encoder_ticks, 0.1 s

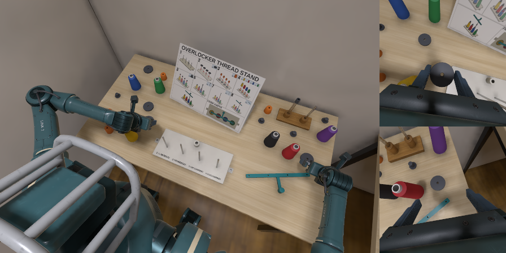R joints 70 72 -77 74 -95 53 1, 559 -534 96, 49 0 -87, 0 -100 0, 110. L joints 93 54 -99 135 -124 84 91, 417 191 143, 50 7 -87, 13 -99 0, 56. Torso joints 374. Base. Camera 140 -215 963, 37 24 -90, 47 -88 -5
2849,2869,1173,2885,968,2657,2063,110,3105,2665,920,3585,638,3005,3088,56,374,0,0,2048

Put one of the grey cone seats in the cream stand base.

2849,2869,1173,2885,968,2657,2062,110,3133,2555,946,3600,688,3056,3152,46,374,0,0,2048
